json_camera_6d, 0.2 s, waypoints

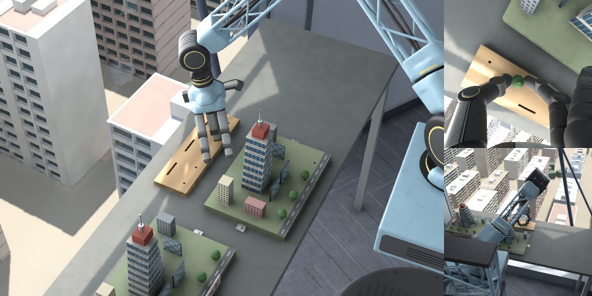R -12 -52 2016, 21 71 67, 3 68 -73, 20, tips 0 -23 176, 30 117 164, 0 20 178, -30 120 161. Base. Camera 1466, 0 -69 -72
{"arm": {"position": [-0.012, -0.052, 2.016], "rotation": [0.977, -0.173, -0.125, 0.027, 0.682, -0.731], "gripper": 0.020, "thumb": [0.000, -0.023, 0.176], "index": [0.030, 0.117, 0.164], "middle": [0.000, 0.020, 0.178], "ring": [-0.030, 0.120, 0.161]}, "base": [0.000, 0.000, 0.000]}

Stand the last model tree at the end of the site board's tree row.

{"arm": {"position": [-0.012, -0.057, 2.010], "rotation": [0.977, -0.173, -0.125, 0.027, 0.682, -0.731], "gripper": 0.005, "thumb": [0.000, -0.020, 0.175], "index": [0.030, 0.115, 0.165], "middle": [0.000, 0.015, 0.176], "ring": [-0.030, 0.113, 0.167]}, "base": [0.000, 0.000, 0.000]}
